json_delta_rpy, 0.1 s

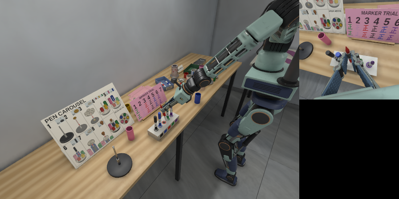R 387 503 918, 59 26 -77, 41 -91 0, 13. Base. Camera -34 1035 1491, 57 -57 -60, -74 -66 -8

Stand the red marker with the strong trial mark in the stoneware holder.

{"arm": {"position": {"x": 1.3, "y": 0.9, "z": -1.5}, "grip": 0.00}}
